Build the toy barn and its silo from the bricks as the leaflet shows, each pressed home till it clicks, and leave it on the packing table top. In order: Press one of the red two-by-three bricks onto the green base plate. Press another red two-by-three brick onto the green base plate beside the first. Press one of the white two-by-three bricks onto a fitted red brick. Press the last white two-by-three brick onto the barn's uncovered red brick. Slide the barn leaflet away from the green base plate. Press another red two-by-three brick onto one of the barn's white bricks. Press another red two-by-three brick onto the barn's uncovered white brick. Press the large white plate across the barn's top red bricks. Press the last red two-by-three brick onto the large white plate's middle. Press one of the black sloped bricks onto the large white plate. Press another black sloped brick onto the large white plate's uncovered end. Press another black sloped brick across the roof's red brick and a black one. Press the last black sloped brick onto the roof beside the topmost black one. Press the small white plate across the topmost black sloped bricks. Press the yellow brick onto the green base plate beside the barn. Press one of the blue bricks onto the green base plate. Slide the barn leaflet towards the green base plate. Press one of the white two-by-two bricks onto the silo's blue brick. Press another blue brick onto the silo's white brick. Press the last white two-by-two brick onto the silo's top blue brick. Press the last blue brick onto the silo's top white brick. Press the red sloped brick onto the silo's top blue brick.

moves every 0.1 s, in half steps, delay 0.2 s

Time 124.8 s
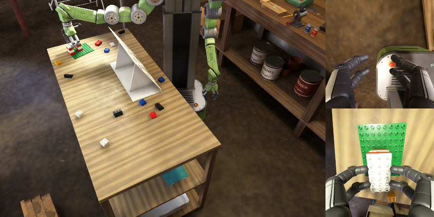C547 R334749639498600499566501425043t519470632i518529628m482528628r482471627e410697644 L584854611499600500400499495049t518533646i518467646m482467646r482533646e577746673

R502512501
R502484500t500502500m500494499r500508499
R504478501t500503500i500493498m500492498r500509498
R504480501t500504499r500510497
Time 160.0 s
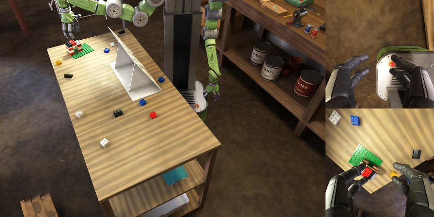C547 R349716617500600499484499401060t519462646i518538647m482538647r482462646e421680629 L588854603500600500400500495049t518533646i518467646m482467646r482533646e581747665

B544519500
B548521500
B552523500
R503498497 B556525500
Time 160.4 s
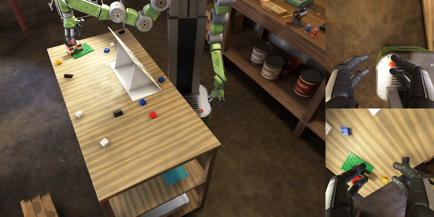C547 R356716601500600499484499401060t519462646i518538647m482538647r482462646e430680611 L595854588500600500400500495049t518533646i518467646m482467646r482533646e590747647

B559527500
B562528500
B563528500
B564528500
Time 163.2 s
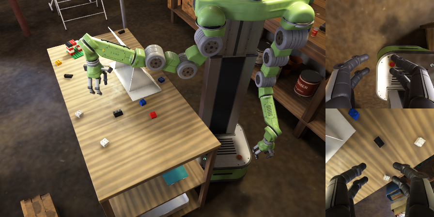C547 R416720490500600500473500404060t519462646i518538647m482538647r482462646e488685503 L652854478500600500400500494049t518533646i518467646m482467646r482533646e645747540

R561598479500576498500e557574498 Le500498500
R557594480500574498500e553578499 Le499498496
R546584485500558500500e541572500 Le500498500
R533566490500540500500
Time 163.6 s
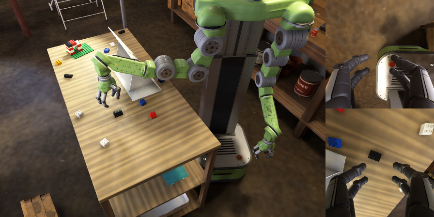C547 R429743485500600500424500435060t519462646i518538647m482538647r482462646e501702503 L652854477500600500400500494049t518533646i518467646m482467646r482533646e645747540

R517536496500522498500
R506510501
R502500501
hold
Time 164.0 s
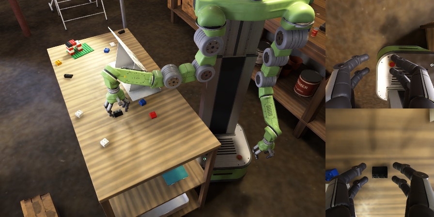C547 R433752483500600500413500451060t519462646i518538647m482538647r482462646e505709503 L652854477500600500400500494049t518533646i518467646m482467646r482533646e645747540

hold
hold
R500498502
R499498502
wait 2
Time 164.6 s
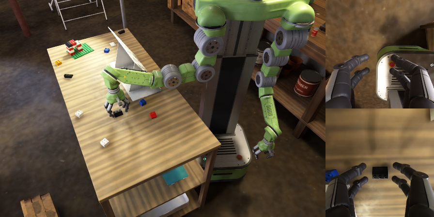C547 R433752484500600500413500451060t519462646i518538647m482538647r482462646e505709503 L652854477500600500400500494049t518533646i518467646m482467646r482533646e645747540

hold
R502512501
R502528501
R500536502
R500532502
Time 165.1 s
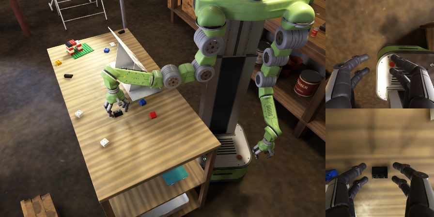C547 R433755484500600500413500451060t519462646i518538647m482538647r482462646e505711503 L652854478500600500400500494049t518533646i518467646m482467646r482533646e645747540

R500518502
R502506501
hold
R502498501
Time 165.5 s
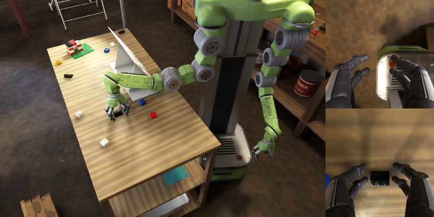C547 R433760484500600500413500451060t519462646i518538647m482538647r482462646e505714503 L652854477500600500400500494049t518533646i518467646m482467646r482533646e645747540

Rt500503500i500497500m500497500r500503500
Rt500508500i500492500m500492500r500508500
Rt500512500i500488500m500488500r500512500
Rt500512500i500488500m500488500r500512500
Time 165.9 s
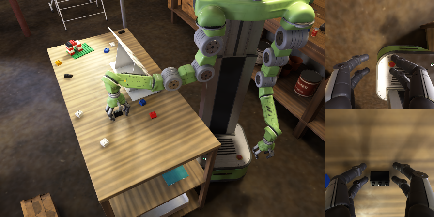C547 R433760484500600500413500451051t519467647i518534647m482533647r482467646e505714503 L652854477500600500400500494049t518533646i518467646m482467646r482533646e645747540

Rt500512500i500487500m500488500r500512500
Rt500512500i500487500m500500499r500499500
Rt500501499i500496498m500493498r500506498
Rt500507496i500487494m500479493r500520494
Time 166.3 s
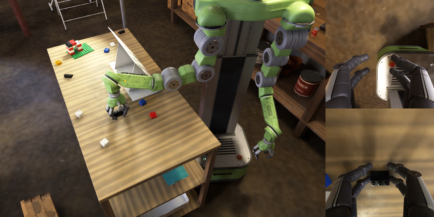C547 R433760484500600500413500451021t519482647i518519647m482530648r482470648e505714503 L652854478500600500400500494049t518533646i518467646m482467646r482533646e645747540

Rt500515491i500475486m500465486r500535486
Rt500523488i500468481m500456479r500544479
R502492501t500516492i500478487
R502460501500494502500t500508496i500489494m500460482r500539482
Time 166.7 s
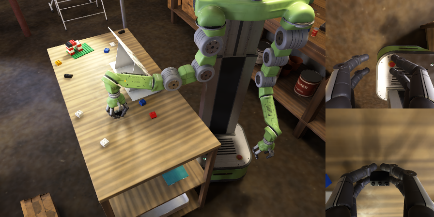C547 R433760484500600500413500451000t519492640i518502638m482528646r482471646e505714503 L652854477500600500400500494049t518533646i518467646m482467646r482533646e645747540

R500426500500482502500t500501500i500498500m500469489r500531489
R499402496500456500500t500494502i500507504m500479494r500521494
R499394496500430500500t500488504i500516506m500489498r500510498
R499394494500420500500t500487504i500519506m500494499r500506499
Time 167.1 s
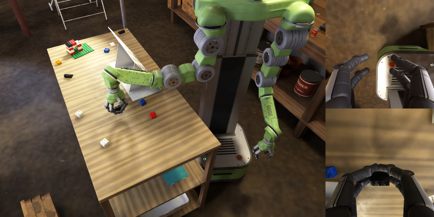C547 R432744483499600500427500431001t519488642i518505640m482529647r482471647e504705503 L652854478500600500400500494049t518533646i518467646m482467646r482533646e645747540

R499396494502420500500t500501500i500500499m500479494r500521494
R499410496502430500500t500517493i500478489m500464485r500537485e486428495
R501430498500444498500t499523489i500469483m500456479r500544479e489448497 Le501498498
R501460498500468498500t500516492i500478488m500457479
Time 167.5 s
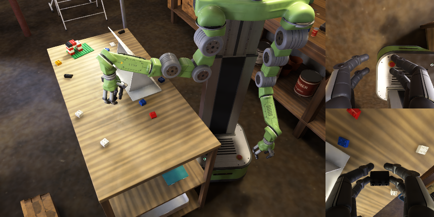C547 R432723482499600500474500403000t519491641i518504638m482528647r482471646e503688502 L652854477500600500400500494049t518533646i518467646m482467646r482533646e645746539

Rt500507496i500490495m500460482r500539482
Rt500501499i500499500m500469488r500531489
Rt500494502i500507504m500479494r500521494
Rt500488505i500516507m500489498r500510498
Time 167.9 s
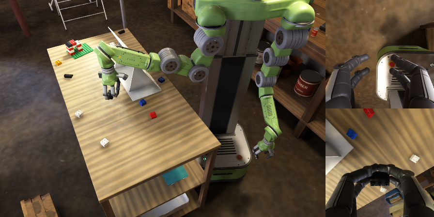C547 R432720482500600500483500401000t519491641i518503638m482528647r482471646e502684501 L652854477500600500400500494049t518533646i518467646m482467646r482533646e645746539

Rt500486505i500519507m500494499r500506499 B499500500
Rt500498501i500503501m500482495r500518495 B496498500
Rt500515493i500481490m500466486r500534487 B490496500
Rt500525488i500468482m500456479r500544479 B484493500
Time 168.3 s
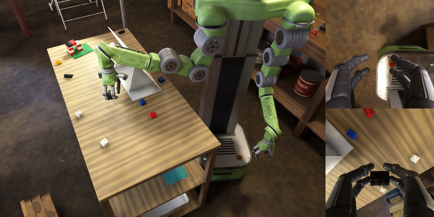C547 R432720482500600500483500401023t519479645i518518645m482529647r482470647e501684502 L652854478500600500400500494049t518533646i518467646m482467646r482533646e645746540

Rt500518491i500475486m500457479 B479491500
Rt500508496i500488494m500459481r500541481 B474488500
Rt500502499i500497499m500468487r500533487 B469486500
R500498502t500495502i500506503m500477493r500523493 B464484500
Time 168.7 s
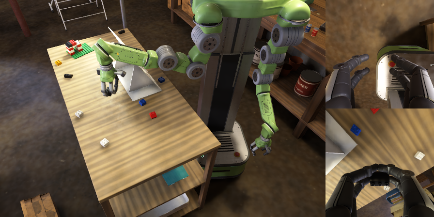C547 R427720491500600500483500401000t519491640i518502638m482528646r482471646e497684511 L647854487500600500400500494049t518533646i518467646m482467646r482533646e641746549

Rt500489504i500515506m500487497r500513497 B459483500
Rt500486505i500520507m500494499r500506499 B455481500
Rt500497501i500505502m500482495r500518495 B450479500
Rt500514494i500482491m500466487r500534487 B447477500
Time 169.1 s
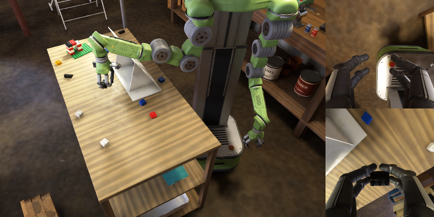C547 R419720508500600500483500401016t519481644i518514643m482529647r482470647e489684528 L639854504500600500400500494049t518533646i518467646m482467646r482533646e632746566

Rt500524488i500468482m500456479r500544479 B444476500
Rt500518491i500475486m500457479 B441474500
Rt500508496i500488494m500459481r500541481 B438473501
Rt500502500i500497500m500467488r500532488 B437473501
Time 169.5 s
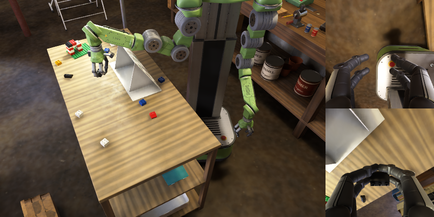C547 R407720532500600500483500401000t519492640i518502637m482528646r482471646e477684552 L627854528500600500400500494049t518533646i518467646m482467646r482533646e620746590

Rt500495502i500506504m500477493r500523493 B435472500
Rt500489504i500515506m500487497r500513497 B434471500
Rt500486505i500520507m500494499r500506499 B433471500
Rt500497501i500505501m500482495r500518495 B434472500
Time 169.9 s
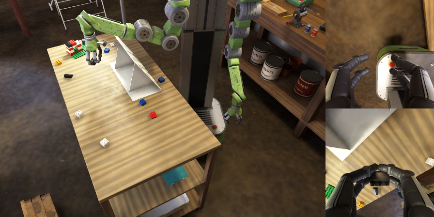C547 R391720563500600500483500401010t519484643i518511642m482529647r482471647e463684579 L611854559500600500400500494049t518533646i518467646m482467646r482533646e606746618

Rt500514494i500482491m500466487r500534487 B434471500
Rt500524488i500468481m500456478r500544479 B435471500
Rt500518491i500475486m500457479 B435472500
Rt500508496i500488494m500459481r500541481 B437473500
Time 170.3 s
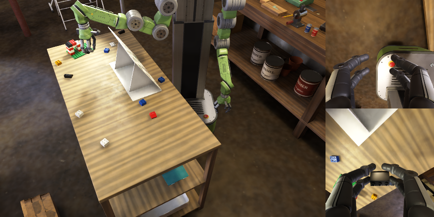C547 R379720588500600500483500401000t519492640i518503638m482528647r482471646e448684608 L599854584500600500400500494049t518533646i518467646m482467646r482533646e592746646

Rt500501500i500497500m500468488r500533488 B440474500
Rt500495502i500506504m500477493r500523493 B443475500
Rt500489504i500515506m500487497r500513497 B446477500
Rt500486505i500520507m500494499r500506499 B449478501
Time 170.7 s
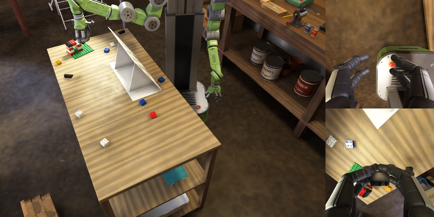C547 R365720615500600500483500401000t519490641i518503639m482528647r482471646e435684634 L585854610500600500400500494049t518533646i518467646m482467646r482533646e579746672

Rt500497501i500505501m500482495r500518495 B453480501
Rt500514494i500482491m500466487r500534487 B457482500
Rt500524489i500468482m500456479r500544480 B461484500
Rt500518491i500475486m500457479r500543480 B466485500
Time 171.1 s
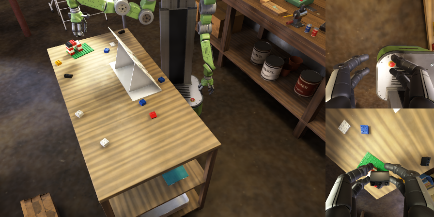C547 R354720637500600500483500401001t519489641i518506640m482528647r482471646e425684654 L574854633500600500400500494049t518533646i518467646m482467646r482533646e569746693

Rt500508496i500488494m500459481r500541481 B472487500
Rt500502499i500497499m500467487r500532487 B477490500
Rt500495502i500506504m500477493r500523493 B482493500
Rt500488504i500515506m500487497r500513497 B488495500
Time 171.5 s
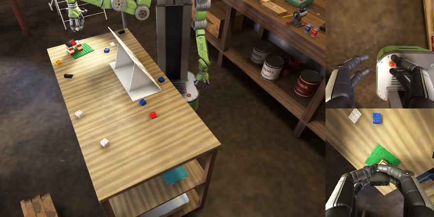C547 R348720649500600500483500401000t519491640i518503638m482528647r482471646e419684667 L568854645500600500400500494049t518533646i518467646m482467646r482533646e562746706

Rt500486505i500520507m500494499r500506499 B493497500
Rt500498501i500503501m500480494r500519495
Rt500515494i500481491m500465486r500535487
Rt500524488i500468482m500456478r500544479
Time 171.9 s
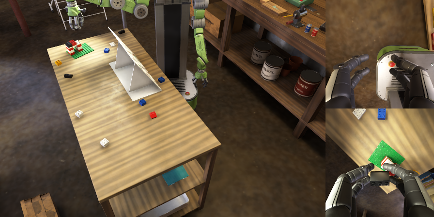C547 R347720651500600500483500401022t519479645i518518644m482529647r482470647e417684670 L567854647500600500400500494049t518533646i518467646m482467646r482533646e561746709

Rt500518491i500476486m500457479
Rt500508496i500489494m500460482r500540482
Rt499501500i500498500m500468488r500531488
Rt499494503i500507504m500478494r500522494
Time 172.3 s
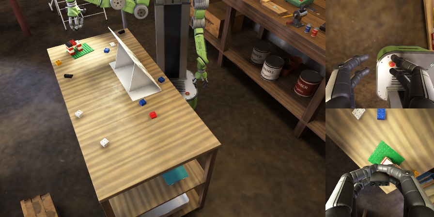C547 R347720651500600500483500401000t519492640i518502638m482528646r482471646e417684670 L567854647500600500400500494049t518533646i518467646m482467646r482533646e561746709

Rt500488504i500516506m500488497r500512497
Rt500486505i500520507m500494499r500506499
Rt500499500i500502500m500480494r500519494
Rt500515493i500480490m500465486r500535486
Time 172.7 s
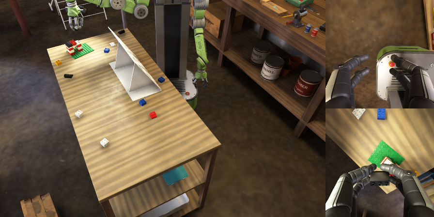C547 R347720651500600500483500401023t518479645i518518645m482529647r482470647e417684670 L567854647500600500400500494049t518533646i518467646m482467646r482533646e561746709

Rt500524488i500468482m500456479r500544479
Rt500517492i500476487r500543480
Rt500509496i500488493m500458480r500542480
R500502500500494500500t500502499i500497499m500467487r500533487
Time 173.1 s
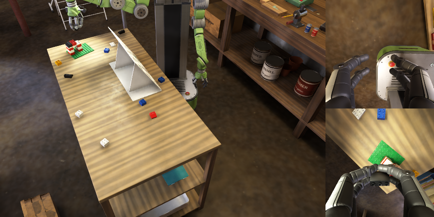C547 R347720651500600500483500401000t518492640i518502637m482528646r482471646e417684670 L567854647500600500400500494049t518533646i518467646m482467646r482533646e561746709

R498512499500476500500t500496502i500505503m500476493r500524493
R497522497500458500500t500489504i500514506m500486497r500514497e495522497 Le502500500
R495532495500442500500t500485505i500520507m500494499r500506499e497526497
R495538495500434500500t500496501i500506502m500482495r500518495
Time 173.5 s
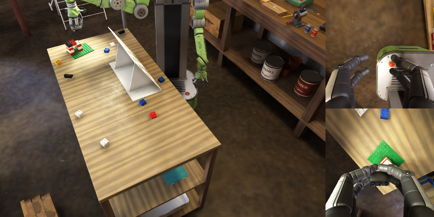C547 R346724650500600500506500400009t518484643i518510642m482529647r482471647e417686670 L567854647500600500400500494049t518533646i518467646m482467646r482533646e561746709

R493538496500432502500t500513495i500483492m500466487r500533487
R493538496500434502500t500524489i500469482m500456479r500544479
R495540495500442500500i500475486r500543480
R497540497500454500500t500509496i500488494m500459481r500541482
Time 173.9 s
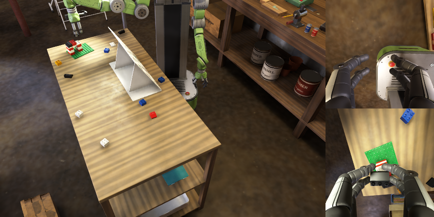C547 R344733649500600501554501416000t518492640i518502637m482528646r482471646e416690669 L567854647500600500400500494049t518533646i518467646m482467646r482533646e561746709

R500538498500476500500t500502500i500498500m500467488r500532488
R500528500t500495502i500506504m500477493r500523493
R500514502t500488504i500515506m500487497r500513497
Rt500485504i500520507m500494499r500506499
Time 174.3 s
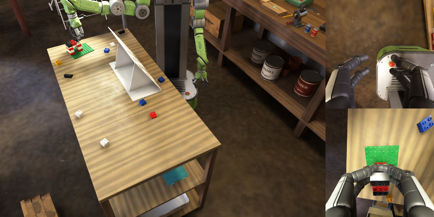C547 R344740648500600501567501425000t518490641i518503639m482529647r482471646e416694669 L567854647500600500400500494049t518533646i518467646m482467646r482533646e561746709

R502498501t500497501i500505501m500482495r500518495
Rt500514494i500482491m500466487r500533487
Rt500524489i500468482m500456479r500544480
Rt500518491i500475486r500543480
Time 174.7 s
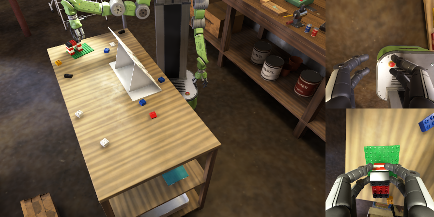C547 R344741648500600501566501425001t518489641i518506639m482528647r482471646e416695669 L567854647500600500400500494049t518533646i518467646m482467646r482533646e561746709

Rt500509495i500487493
Rt500503499i500496499m500465486r500534487
R499500496t500496502i500505503m500475492r500525492
R497502495t500490504i500513506m500485496r500515497
R499502496t500485505i500520507m500494499r500506499
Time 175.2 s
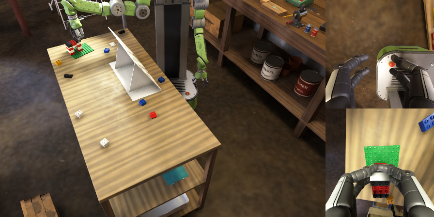C547 R343741648500600501566501425000t518489641i518504639m482529647r482471646e416695669 L567854647500600500400500494049t518533646i518467646m482467646r482533646e561746709

R500502500t500495502i500507503m500484496r500516496
R502502501t500512495i500485493m500468488r500532488
R502504501t500524489i500469482m500456479r500544479
R502508501i500474485
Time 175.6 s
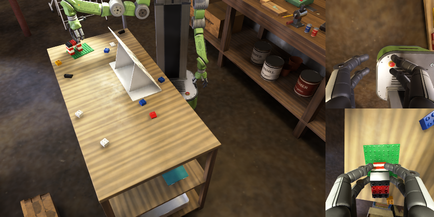C547 R343742647500600501566501425013t518483643i518513643m482529647r482471647e415695669 L567854647500600500400500494049t518533646i518467646m482467646r482533646e561746709

R502514501t500509496i500487493m500458480r500542481
R502524501t500502499i500497499m500466487r500533487
R502530501t500496502i500505503m500476493r500524493
R502526501t500489504i500514506m500486497r500514497
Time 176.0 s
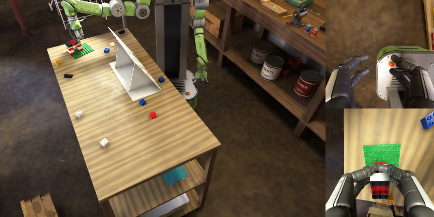C547 R343743647499600500566501425000t518491640i518502638m482528646r482471646e416697669 L567854647500600500400500494049t518533646i518467646m482467646r482533646e561746709

R502522501501500498500t500485505i500520507m500494500r500506500
R500510502t500495501i500507502m500484496r500516496
R500492500t500512495i500484492m500468488r500532488
R502490501t500524488i500468482m500456479r500544479
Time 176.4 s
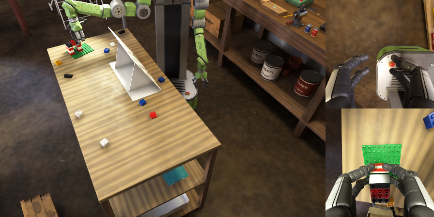C547 R343745647499600500567501425023t518479645i518518644m482529646r482470646e416698669 L567854647500600500400500494049t518533646i518467646m482467646r482533646e561747709

Rt500519491i500474486r500543480
Rt500509496i500487494m500458481r500542481
Rt500502499i500497499m500467487r500534487
Rt500496502i500506503m500476493r500524493
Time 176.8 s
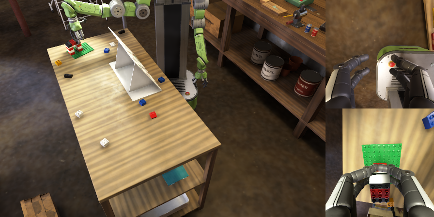C547 R343744647500600501566501425000t518491640i518502637m482528646r482471646e416697669 L567854647500600500400500494049t518533646i518467646m482467646r482533646e561746709

Rt500489504i500515506m500486497r500514497
Rt500486505i500520507m500494499r500506499
Rt500498501i500504502m500481494r500520495
R502502501t500514494i500482491m500465486r500535486
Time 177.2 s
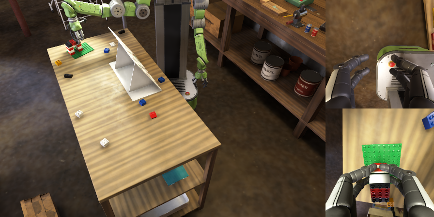C547 R343744647500600501566501425021t518479645i518517644m482529647r482470647e416697669 L567854647500600500400500494049t518533646i518467646m482467646r482533646e561746709

R502508501t500524489i500469482m500457479r500544479
Rt500517491i500476486
Rt500507497i500490495m500461483r500540483
Rt500500501i500499501m500470489r500531489
